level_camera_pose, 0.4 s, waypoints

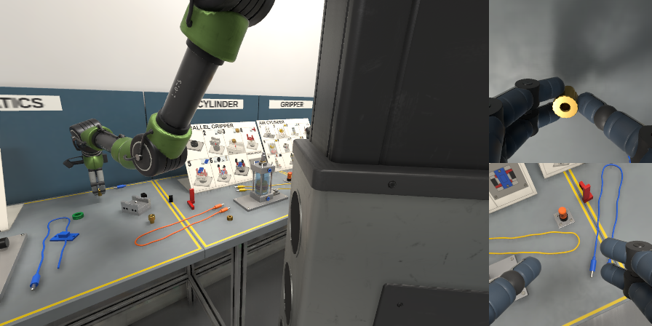R 287 147 847, -16 78 61, 97 0 25, 48, tips 0 -33 146, 12 32 146, -12 32 147. L -536 345 754, 0 100 0, -57 0 82, 10, tips 0 13 144, 12 -13 146, -12 -14 146. Base. Camera 388, 1 29 96, 100 -3 0
R572537462484578561597500525048t500500500i500500500m500500500 L366586439500600500443500582010t500500500i500500500m500500500 B500500500

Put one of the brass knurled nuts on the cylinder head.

L366582439500600500443500582000t500494498i500505498m500507498
